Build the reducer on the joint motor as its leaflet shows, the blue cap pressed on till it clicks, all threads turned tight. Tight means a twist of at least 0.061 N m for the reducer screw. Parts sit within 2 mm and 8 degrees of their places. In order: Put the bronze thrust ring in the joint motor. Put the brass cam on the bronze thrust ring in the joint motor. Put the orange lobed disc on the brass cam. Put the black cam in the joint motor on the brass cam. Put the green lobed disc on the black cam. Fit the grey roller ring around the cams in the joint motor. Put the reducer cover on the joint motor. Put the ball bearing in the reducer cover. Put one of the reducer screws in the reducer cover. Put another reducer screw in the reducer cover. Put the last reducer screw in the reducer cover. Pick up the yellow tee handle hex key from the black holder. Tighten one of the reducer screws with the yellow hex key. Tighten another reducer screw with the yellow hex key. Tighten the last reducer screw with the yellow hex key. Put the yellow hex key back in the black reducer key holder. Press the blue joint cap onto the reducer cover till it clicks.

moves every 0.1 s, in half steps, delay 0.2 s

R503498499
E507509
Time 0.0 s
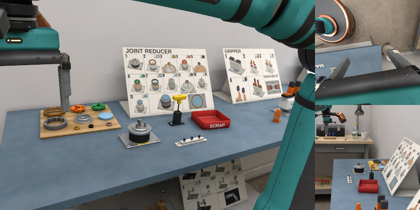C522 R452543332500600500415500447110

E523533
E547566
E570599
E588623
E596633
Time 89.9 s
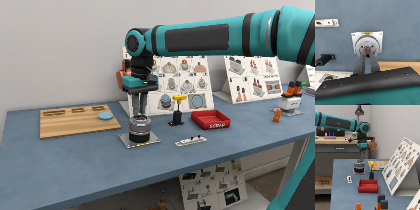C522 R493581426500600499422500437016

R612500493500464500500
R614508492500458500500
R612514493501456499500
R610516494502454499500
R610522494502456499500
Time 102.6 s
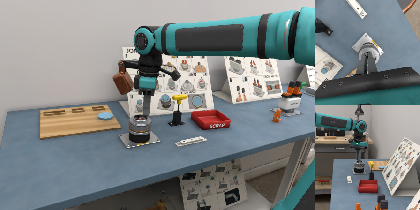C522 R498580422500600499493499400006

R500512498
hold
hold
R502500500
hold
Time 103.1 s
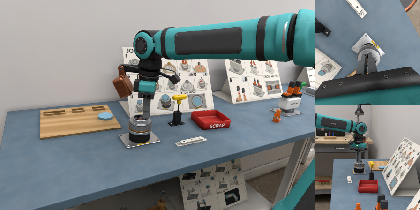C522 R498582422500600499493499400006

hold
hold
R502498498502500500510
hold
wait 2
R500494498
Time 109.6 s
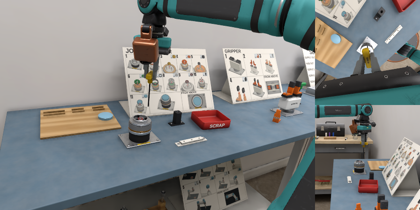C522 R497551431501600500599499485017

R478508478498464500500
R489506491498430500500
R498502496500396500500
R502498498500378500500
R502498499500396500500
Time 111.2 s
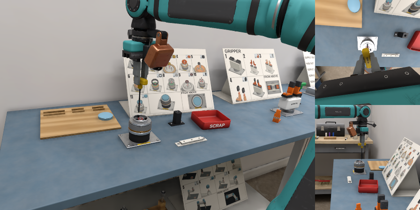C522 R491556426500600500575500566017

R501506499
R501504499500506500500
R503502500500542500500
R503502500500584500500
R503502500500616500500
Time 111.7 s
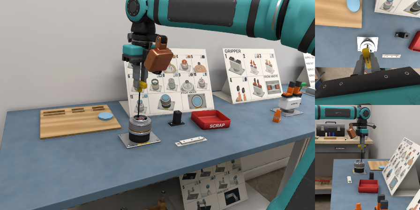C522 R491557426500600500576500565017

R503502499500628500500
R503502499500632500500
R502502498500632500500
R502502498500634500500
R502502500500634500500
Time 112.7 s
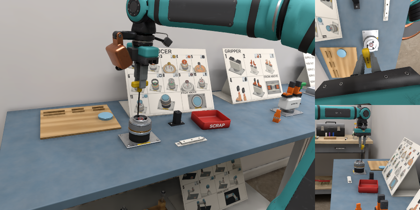C522 R491557426500600500545500411017

R502502498500634500500
R502502498500634500500
R502502498500632498500
R501502497499632498500
R501502497500632500500
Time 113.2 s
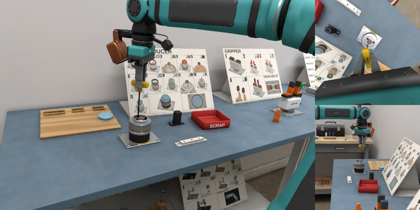C522 R491558426500600500452500412017

R501502499500634500500
R503498499502634501500
R503500499500632500500
R502500498500632498500
R502498500500632498500
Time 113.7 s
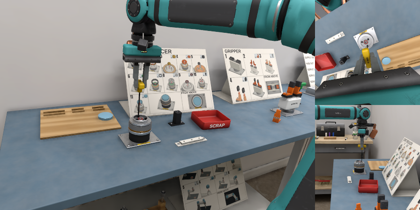C522 R491558426499600500400499491017

R502498500500632498500
R502496499501632497500
R502496499501630497500
R501496499500630497500
R503496499501632498500
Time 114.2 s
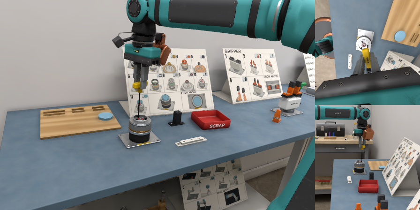C522 R491558426500600500444500583017

R503496499501632498500
R504496499500628500500
R504496500500606500500
R504496499500580498500
R502496499499546498500
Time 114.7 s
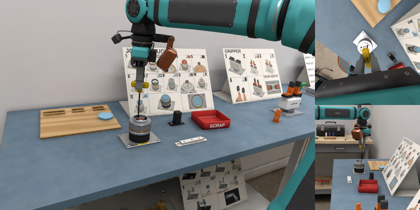C522 R491558426500600500526500597017

R502496499499522498500
hold
hold
hold
R503488498500486500500
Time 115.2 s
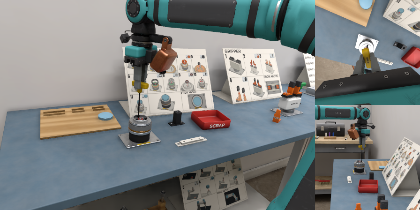C522 R491558426500600500551500586017

R503480498500468500500
R503480498500432500500
R502490499500398500500
R499498498500374500500
R502498498500366500500
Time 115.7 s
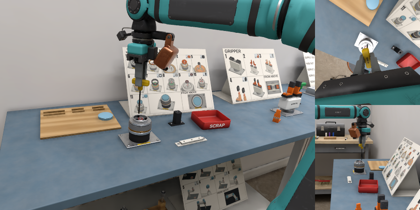C522 R492556426500600500520500598017

R502498498502364500500
R502498498502364500500
R502498496500364500500
R502498497500362500500
R503498497500362500500
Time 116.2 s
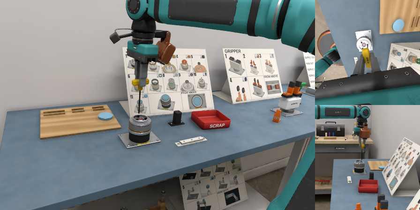C522 R491556426500600500429500570017

R502498499500362500500
R502500499500362500500
R502500500500362500500
R504500498500362502500
R504498499500364502500
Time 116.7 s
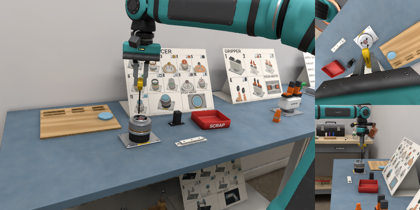C522 R491556426501600500403501477017

R503498499499364502500
R503498500500362500500
R501498499500362500500
R502498499500362500500
R502498499500362500500
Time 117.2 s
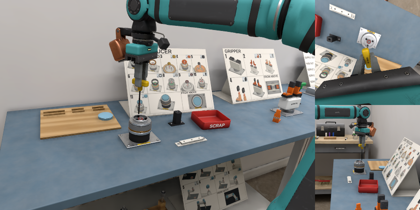C522 R492556426500600500468500405017

R502498502500362500500
R502500500500362500500
R500500500498362499500
R500500500498362499500
R500498500498362499500
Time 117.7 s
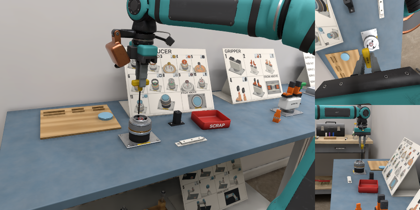C522 R492557427500600500564500423017

R502498499500362500500
R502498499500370500500
R501498498500408500500
hold
R500498498500482500500
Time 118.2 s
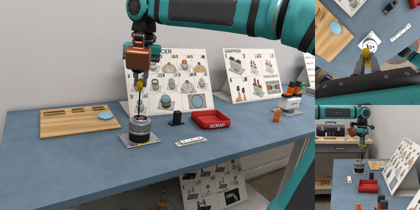C522 R492557427500600500600500506017

hold
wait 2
R502498500
R502500500
R502502500
R502504498
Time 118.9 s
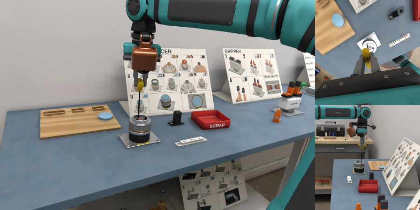C522 R491557427500600500599500514017

R502504498
R502504498502506500500
R502502498502544500500
R502500498500588500500
R502500500500620500500
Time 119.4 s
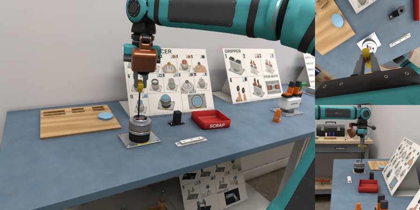C522 R491558427500600500600500508017

R502500500500632500500
R504500499502636499500
R504498498502636499500
R503498498503636500500
R503498497503636500500
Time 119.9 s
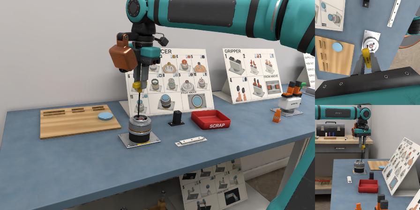C522 R492558427500600499565499424017

R503498499503636499500
R503498499500636500500
R502498498500638500500
R502498498502638500500
R501498498502636499500
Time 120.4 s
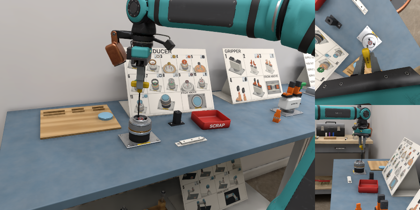C522 R492558427500600499471499404017

R501498497502636499500
R502498499502636499500
R501498498501636498500
R501498498503636499500
R500498500502636499500
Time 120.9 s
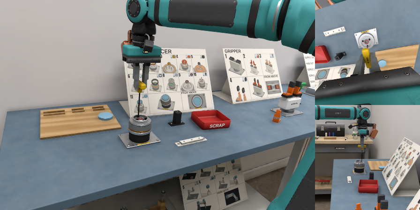C522 R491558426500600500404500473017

R500498500502636498500
R502498500502636500500
R503498501502636499500
R503498501502638499500
R501498501501638499500
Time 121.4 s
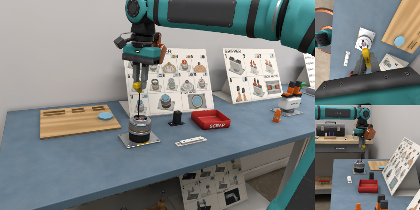C522 R491558426500600500425500566017

R502498501501638498500
R502498501503636499500
R502498500502632500500
R502498500502610500500
R502498500500582500500
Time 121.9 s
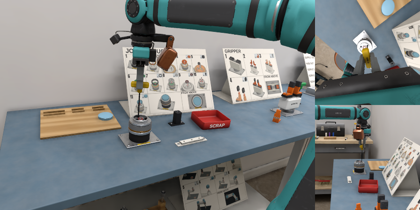C522 R491558426500600500525500597017

R502498499500546500500
hold
hold
R502498499500502500500
hold
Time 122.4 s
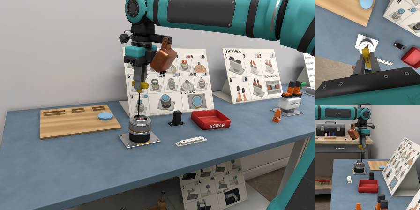C522 R491558427500600500550500586017

hold
R502490499500488500500
R503482498501468502500
R503480498501432502500
R503488496500398500500
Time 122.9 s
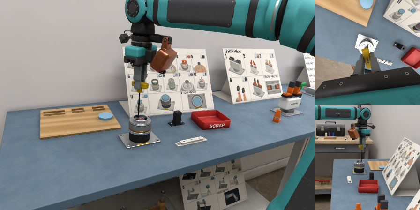C522 R491557427500600500545500589017

R501496497500376500500
R500498498500366500500
R502498498500364500500
R502498498500364500500
R503498499502364501500
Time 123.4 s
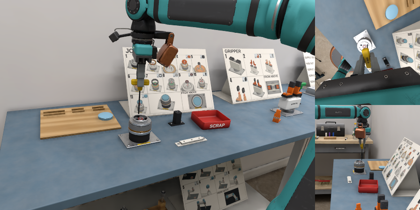C522 R491556426500600500462500593017

R501498498502362501500
R503498497501362501500
R503498498500362500500
R504498499500362500500
R504498497500362500500
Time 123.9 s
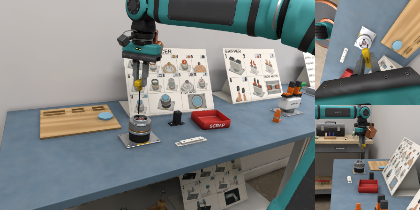C522 R491556426500600500401500517017

R502500498500362500500
R502500499500362500500
R503500499500364500500
R503498500500364500500
R503498500499362501500
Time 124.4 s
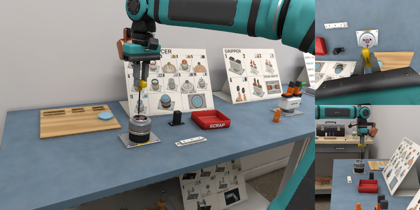C522 R491557426500600500433501425017

R503498501498362501500
R502498499500362500500
R502498500500362500500
R502498498500362500500
R502498501500362500500
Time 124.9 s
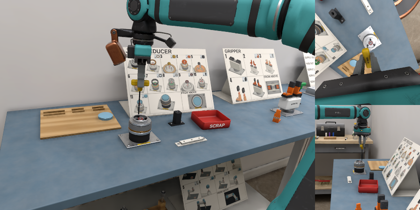C522 R492557426500600500528500404017

R500500500500362500500
R500500500500362500500
R500500500499362498500
R502498499499370498500
R501498498500408500500
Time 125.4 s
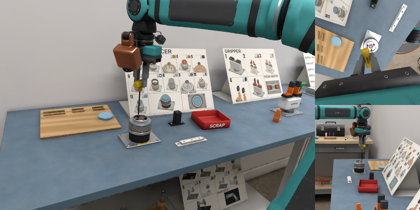C522 R492557427500600500599500483017

R502498498500450500500
hold
hold
hold
hold
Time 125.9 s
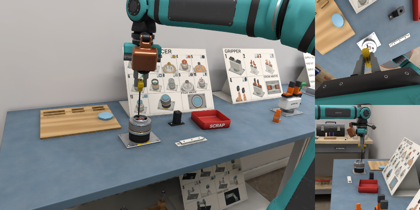C522 R492557427500600500599500514017

R500500498
R500504500
R500506500
R502504498502506500500
R502502498502544500500
R502500498502588500500
R502500500500620500500
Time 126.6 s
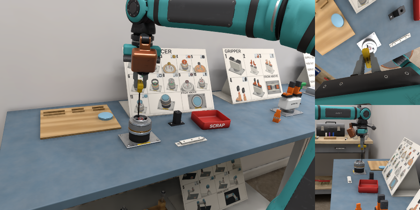C522 R491558427500600500600500508017

R502498500500632500500
R504498499502634499500
R504498498503636501500
R503498498503636500500
R503498497503638500500
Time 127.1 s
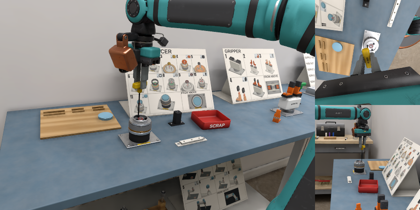C522 R491558427500600499566499425017

R502498497502638501500
R503498497502636501500
R502498498502636500500
R502498498500636500500
R501498498500638500500
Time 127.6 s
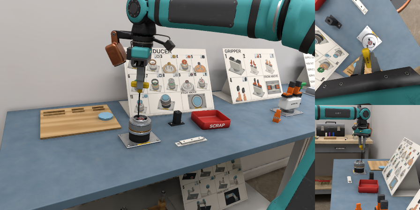C522 R492558426500600500471500404017

R501498497500638500500
R500498497502636499500
R501498498501636498500
R500498500500636500500
R500498500500636500500
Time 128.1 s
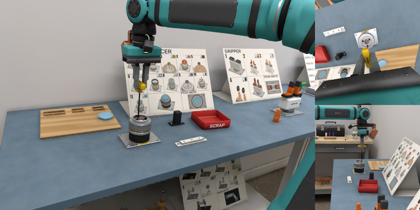C522 R491558426500600500404500473017

R500498500500636498500
R500498500500636498500
R502498499502636499500
R502498499502638499500
R503498500500638500500
